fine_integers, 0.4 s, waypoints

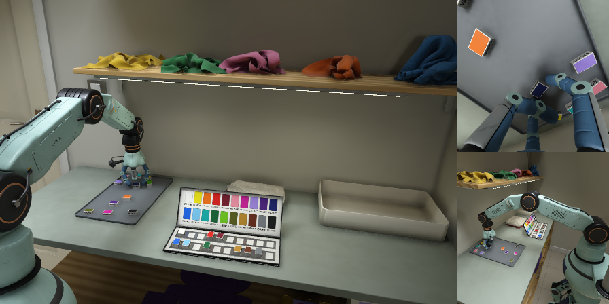R 650 43 843, 0 -1 -100, 92 38 -1, 46, tips 0 28 102, 28 16 147, -28 16 147. Base. Camera -494 -592 1476, 91 20 -36, 22 -98 2
65016,4254,84254,-17424,-26137,102,4590,0,2840,10240,2790,1623,14671,-2773,1630,14695,0,0,0

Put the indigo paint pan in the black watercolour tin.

65003,4285,84272,-17424,-26143,102,3359,0,2832,10222,1990,1123,14671,-1973,1130,14695,-3,-20,0
